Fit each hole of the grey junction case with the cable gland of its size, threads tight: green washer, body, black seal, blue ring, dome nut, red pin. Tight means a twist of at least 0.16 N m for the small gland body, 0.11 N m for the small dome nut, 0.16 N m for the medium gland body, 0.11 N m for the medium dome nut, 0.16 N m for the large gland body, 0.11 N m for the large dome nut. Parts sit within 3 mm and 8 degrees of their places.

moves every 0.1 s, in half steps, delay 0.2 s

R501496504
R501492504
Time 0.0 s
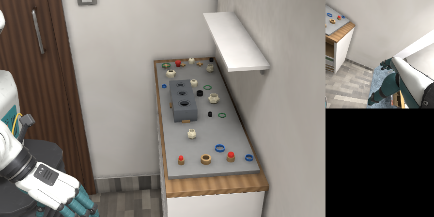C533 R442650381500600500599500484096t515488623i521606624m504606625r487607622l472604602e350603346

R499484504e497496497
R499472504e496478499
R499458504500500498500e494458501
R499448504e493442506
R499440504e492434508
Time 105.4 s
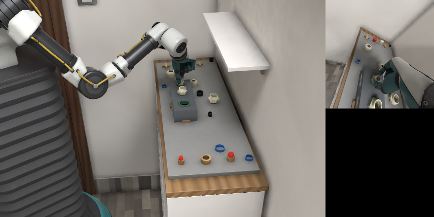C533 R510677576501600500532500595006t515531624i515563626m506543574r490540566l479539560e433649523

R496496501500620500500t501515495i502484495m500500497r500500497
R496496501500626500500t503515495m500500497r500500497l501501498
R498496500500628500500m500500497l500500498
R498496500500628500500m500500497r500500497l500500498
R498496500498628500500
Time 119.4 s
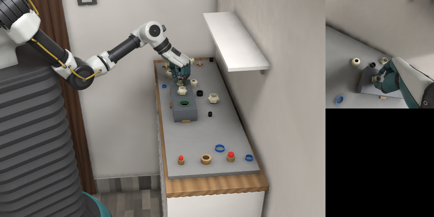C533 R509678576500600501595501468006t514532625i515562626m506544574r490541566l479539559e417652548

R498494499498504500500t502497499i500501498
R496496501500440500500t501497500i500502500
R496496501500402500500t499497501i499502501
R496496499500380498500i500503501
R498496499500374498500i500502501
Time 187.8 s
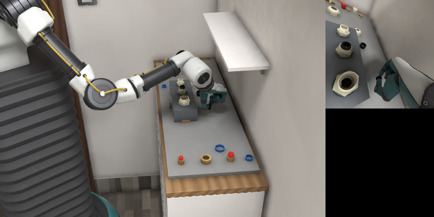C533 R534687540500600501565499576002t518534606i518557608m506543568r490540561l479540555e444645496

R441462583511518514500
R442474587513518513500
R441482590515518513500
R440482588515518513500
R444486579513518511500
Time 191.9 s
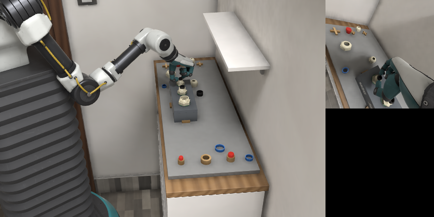C533 R510680576500600500582500557010t517528607i519561608m506544567r490541559l479540553e423659530

Rm500499505r500499504
Rm500500504r500499504l501499503
R500492502m500500503
R511480502500494500500
R530474503500486500500t500492500i499507500r499500501l500500501
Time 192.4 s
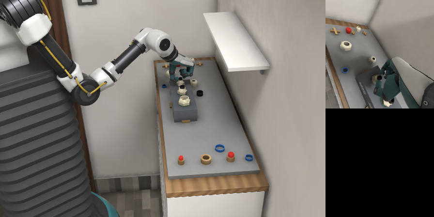C533 R510680575500600500582500557009t517530607i518565608m506543572r491540564l479539557e423659530

R560484503500474498500l500500501
R579504504500466500500l500500501
R585514505500462500500
R573516506502460500500
R552518504501458498500
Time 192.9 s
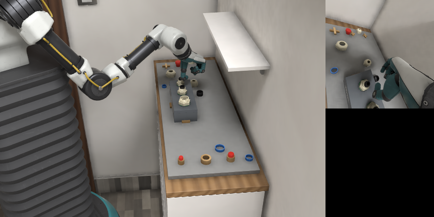C533 R522678576500600499571500571020t517522607i517572608m506543574r490540566l479539559e434654528

R529518501501458498500
R506518501501460498500
R490518500502462500500
R481524498500464500500
R484528500500472500500
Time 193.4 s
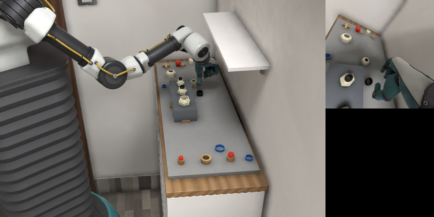C533 R531683577500600500543500590021t517522607i517572608m506543574r490540566l479539559e448644528

R488532501500482500500
R494530501
hold
R496504501
R496496501500500498500
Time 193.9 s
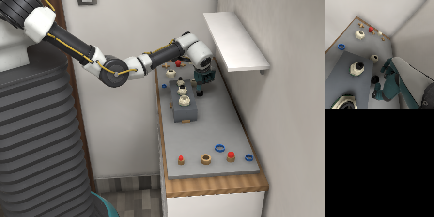C533 R529691577500600500526500596021t517522607i517572608m506543574r490540566l479539559e450642528

hold
hold
R496504499
R496516499
R496522499
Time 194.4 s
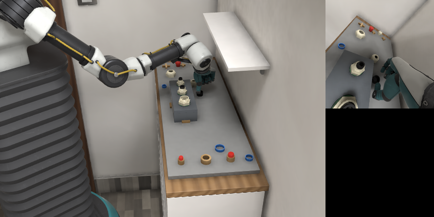C533 R529691577501600500526500596021t517522607i517572608m506543574r490540566l479539559e449642528

R498520499
R498510500
hold
hold
Rt500504500i500496500
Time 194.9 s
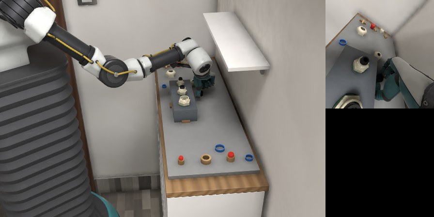C533 R529696576501600500526500596021t517522607i517572608m506543574r490540566l479539559e449643529

Rt500505500i501495500
Ri501494500
Ri501494500
Rt500502500i500495500
Ri500494500
Rt500499499i500498499
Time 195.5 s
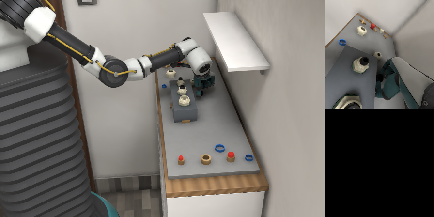C533 R529696576501600500526500596012t517527607i518565608m506543574r490540566l479539559e449642529

Rt500501498i500498498m500500497r500501498l500501498
Rr500500497
R496476499t501504499i501497499m500500497l501500497
R495450495m500500497r500500497l501500498
R487422480500506502500m500500497r500500497l500500498
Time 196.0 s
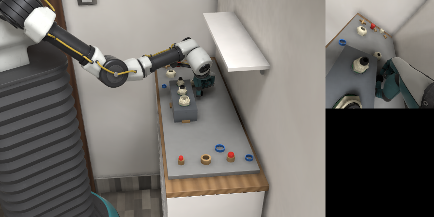C533 R529696576501600500526500596010t517527606i518562607m506543572r490540564l479539557e449642529

R476408460501514506500t500502499i500496499m500500497l500501498
R464412432502522510500r500501498
R457428411504528509500m500501498
R449448397505534511500t500502499
R447462393507536513500
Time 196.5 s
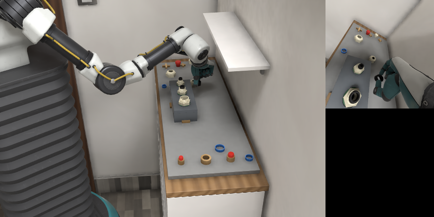C533 R525680570498600501534500594007t518530606i518560607m506543567r490540560l479540554e447646519

R448476399507534513500
R450490409507532511500
R463508437504522509500
R478524466503512505500
R491522490
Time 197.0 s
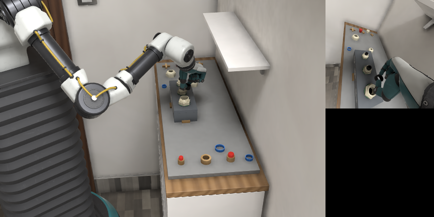C533 R514672545491599507559499581006t518530606i518560607m506544566r490541560l479540554e439643481

R498512499
hold
hold
hold
R498498500
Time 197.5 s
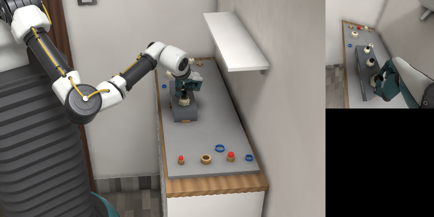C533 R511676541489599509563499578006t518530606i518560607m506544566r490541560l479540554e436640473

R500502502
R503506503
R504506501
R504504499
R500500500495500495500
R497500503491500488500
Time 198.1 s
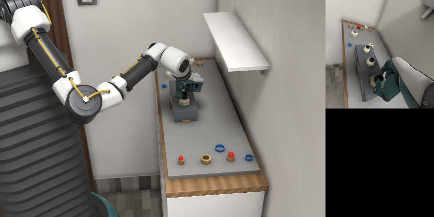C533 R511677541489599509563499578006t518530606i518560607m506544566r490541560l479540554e436640474

R495502503486500483500
R495504505486500483500
R497506503489500488500
R497508503
R499508502
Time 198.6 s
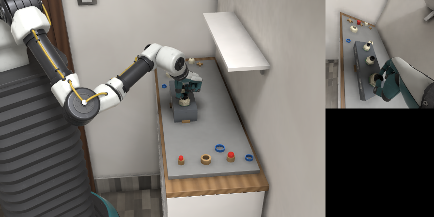C533 R512678541498600502563500578006t518531606i518560607m506544566r490541560l479540554e433644477

R499504502
hold
Rt499501500r500501499
hold
hold
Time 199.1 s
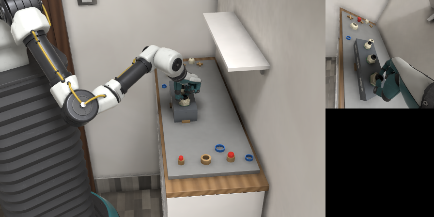C533 R512680541501600500563500578006t518531606i518560607m506544566r490541560l479540554e432646478

Rt500500499i500499500
Rt500499500i500501500r500499500
Rt500497501i500503500
Rt500495500i500505500
Rt499491500i498510500m500500503r500500502l500500502
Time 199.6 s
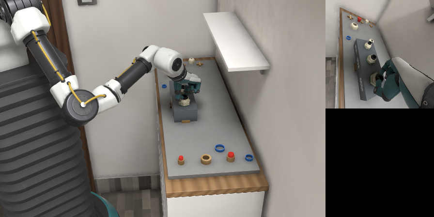C533 R512680541501600500563500578007t518530606i518560607m506544566r490541559l479540554e432646478

Ri498510500m500499505r500500504l500500503
Rt499498500i498509500m500500505r500500504
Ri500501500m500500504r500499504
Rm500500503r500500502l500500502
Rr500500502
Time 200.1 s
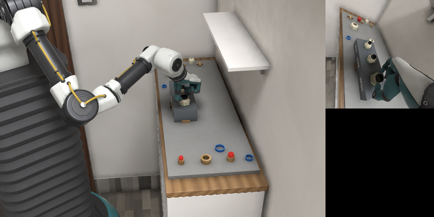C533 R512680541501600500563500578021t517522606i517572607m506544571r490541563l478540557e431646478

Ri500499500
Rm500500501l500499501
R497482505
R496462509t500502500i500498500l501499501
R489450533500494500500m500500499l501500500
R478456565500486500500t500500501i500499500m499500500
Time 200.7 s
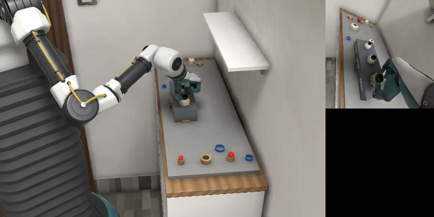C533 R511678541501600500563500578019t516523606i517571607m506544574r490540566l478539559e432646478

R466472594500480500500t500501500i500499500m500500499
R463488605500476500500t501500500m500500501
R464502609500476500500
R463514607500476500500l500500501
R463526605500476500500
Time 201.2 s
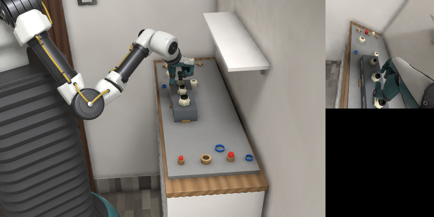C533 R505671559501600500552499586016t517525606i517569607m506544574r490540566l479539559e433653495

R464534601500478500500
R465544598500478500500
R468550594500480500500
R471554581500482498500
R476556567500486498500
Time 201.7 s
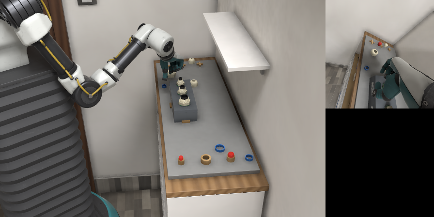C533 R497680583500600500535500594016t517524606i517569607m506544575r490540566l479539560e425659526

R483548541500492498500
R490542519500496500500
R495526505
R498512500
hold
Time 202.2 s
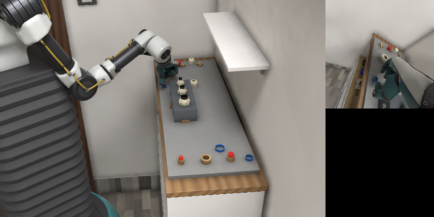C533 R494692595500600500526500596016t517524606i517569607m506544575r490540566l479539560e420658538

hold
R496508501
R494518501
R496522501
R496518501
R498510500
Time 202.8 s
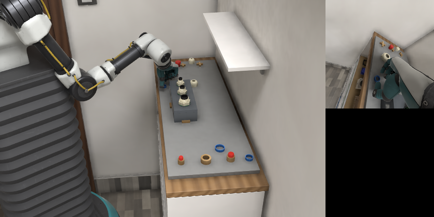C533 R493695595500600500526500596016t517524606i517569607m506544575r490540566l479539560e419659537

hold
hold
Rt500505500i500495500
hold
Ri501495500
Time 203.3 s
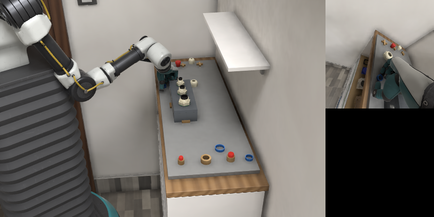C533 R493698595500600500526500596016t517525606i517568607m506544575r490540566l479539560e419659537

R498496500t500502500i501495500
Rt500502500i501495500
Rt500502500i500495500
Rt500500499i500499499m500500499l500500499
Rt500502498i500498498m500500497r500500497l500500497
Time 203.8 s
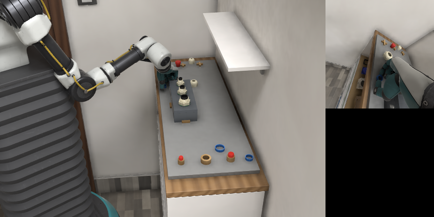C533 R493698595500600500526500596007t517530607i518561608m506544575r490540566l479539560e419659537

R498494500
R498478500t501504499i501496499m500500497r500500497l501500497
R500456498m500500497r500500497l501501498
R506428492500504502500t500502500m500500497r500500497l501501498
R514412482501508506500t499501500i500497499m500500497l500500498
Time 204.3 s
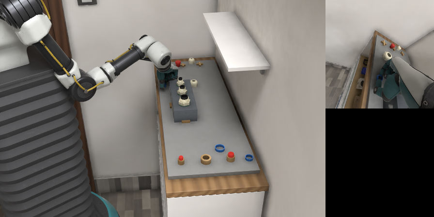C533 R493696595500600500526500596006t518531606i518561608m506544571r490540563l479539556e419659537

R527408467505514511500t499501499r500501498l500500499
R538418452506518515500r499501499
R550434439506522519500
R553452436509524521500
R550474439509524521500
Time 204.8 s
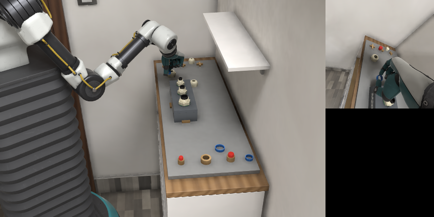C533 R499677588493600503536499593006t518531606i518561608m506544567r490541560l479540554e428657532

R540492450508522517500
R527508467507516511500
R516516480503510505500
R504514493
hold
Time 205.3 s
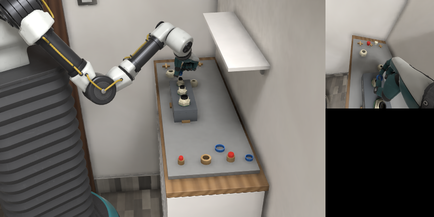C533 R509674576481597512551500586006t517531606i518561608m506544567r490541560l479540554e439652517

hold
hold
hold
R498500500497500497500
R496504501492498494500
R495504503
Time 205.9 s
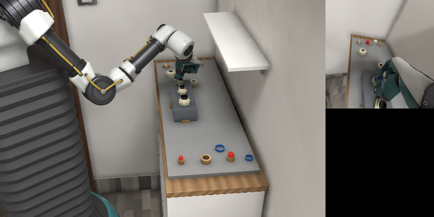C533 R510676575481597512552500585006t517531606i518561608m506544567r490541560l479540554e439652516

R493502504495500495500
R493500504493500487500
R493502504487500478500
R493502504483500471500
R493502504483500471500
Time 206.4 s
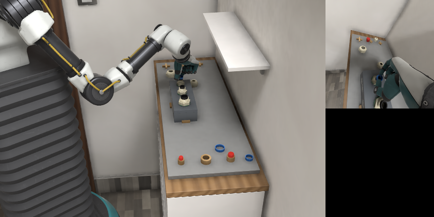C533 R510677576488599506552501586006t517531606i518561608m506544567r490541560l479540554e437653519

R494504501487500480500
R498506500
R500506500
hold
R498496500
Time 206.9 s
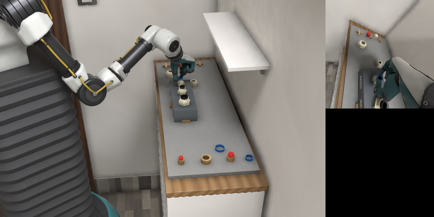C533 R510679576504600496552501585006t517531606i518561608m506544567r490541560l479540554e430657524

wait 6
Rt500500499m500500501r500500501
Rt499500500i500499499m500500501r500500501
R496496501t500499500i500501500m500500499r500500499
Rt500497500i500503500m500500499r500500499
Rt500495501i499505500
Rt500496500
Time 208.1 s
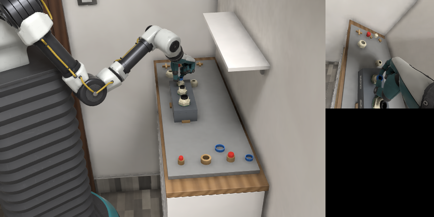C533 R510679576503600496552502586007t517530606i518562608m506544568r490541560l479540554e430657524

Rt500499500i500504500m500500503r500500502l500500502
Ri500502500m500500505r500500504l500499504
Rm500500505r500500504
Rm500500504r500499503
Rr500500502l500500502
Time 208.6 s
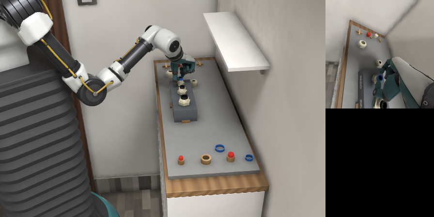C533 R510679576503600496552502585014t517526606i517568608m506543570r490541562l478540556e430657525

R498488500r500500502
R498478500t499495500i499504499
R498474500t499492501i499507499l501500500
R498478500
R496486501t500497500
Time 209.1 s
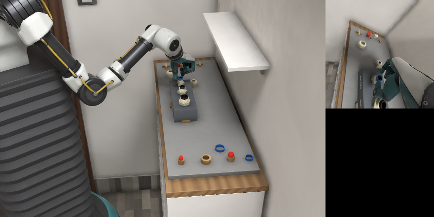C533 R510677576503600496552502586016t517525606i517569608m506543574r490540566l478539560e430657525

hold
hold
hold
B500499500
B500495500
B500493500
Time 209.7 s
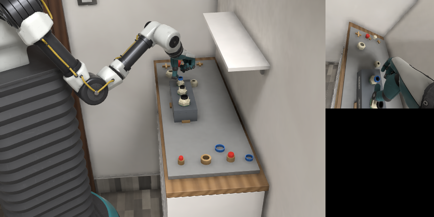C533 R510675576503600496552502585025t517519607i516575607m506543574r490540566l479539559e431656525

hold
hold
R495496505500500498500
hold
hold
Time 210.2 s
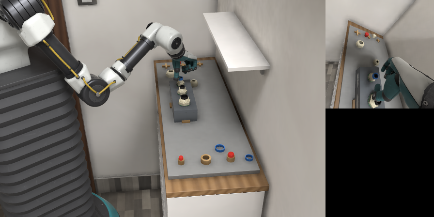C533 R511675573503600496552502585025t517519607i516575607m506543574r490540566l479539559e432656523

R500496498
hold
hold
hold
hold
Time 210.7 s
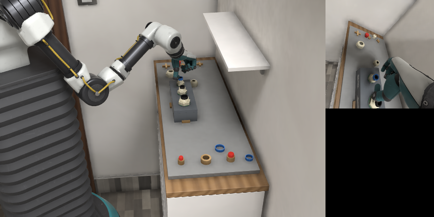C533 R511675574504600496552501586025t517519607i516575607m506543574r490540566l479539559e432656523

R501482487
R507470468500498500500
R518474434
R526490408502496501500
R531506392502494501500
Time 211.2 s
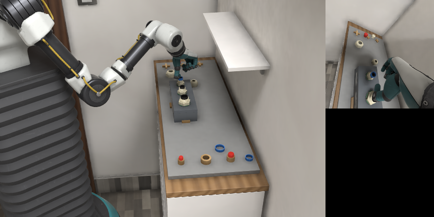C533 R512672571504600496551501586025t517519607i516575607m506543574r490540566l479539559e434656521

R532512390502494501500
R531516392500494502500
R531516392500496502500
R533518392502496500500
R532518390502496500500
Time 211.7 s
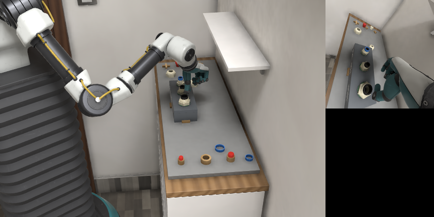C533 R520675545503600497547501588025t517519607i516575607m506543574r490540566l479539559e440648491

R534518390502494501500
R532518390502494501500
R533518392
R533520392500496500500
R533520392500494502500
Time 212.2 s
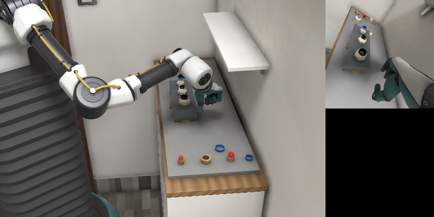C533 R528680518502600499544500590025t517519607i516575607m506543574r490540566l479539559e443633470

R531522396
R528530407500496500500
R522536425500496500500
R510540457
R503534485
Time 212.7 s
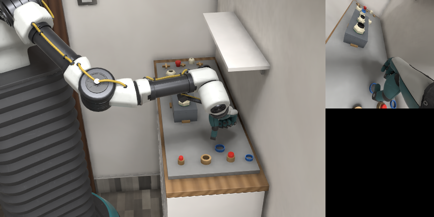C533 R536687493501600500540500592025t517519607i516575607m506543574r490540566l479539559e449626469

R498520499
R496506501
hold
hold
hold
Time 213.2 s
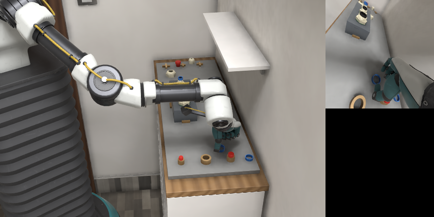C533 R537693489501600500539500592025t517519607i516575607m506543574r490540566l479539559e453626476

hold
hold
R495494503
R493494504
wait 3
R498508500
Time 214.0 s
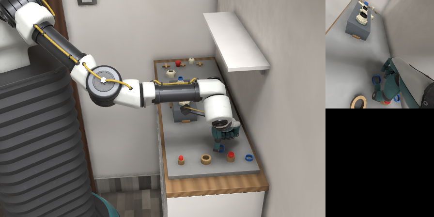C533 R537693489501600500539500592025t517519607i516575607m506543574r490540566l479539559e452627475

R500520498
R500524500
R498520500
hold
R495502503
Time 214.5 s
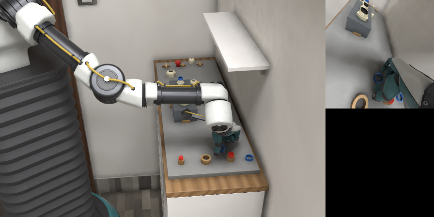C533 R538697489501600500539500592025t517519607i516575607m506543574r490540566l479539559e454627479

hold
Rt500505500i500495501
hold
Ri500495500
Ri501495500
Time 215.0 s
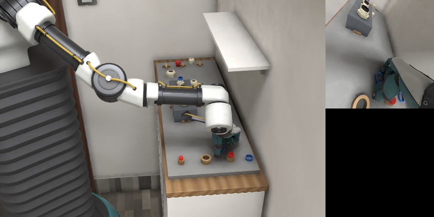C533 R538698489501600500539500592021t517522607i517572608m506543574r490540566l479539559e455627481

Rt501502500i501495500
Rt500498500i500499500
Rt500501499i500498499m500500499r500500499l500500499
Rt500503498i500497498m500500497r500500497l500500497
R496490501
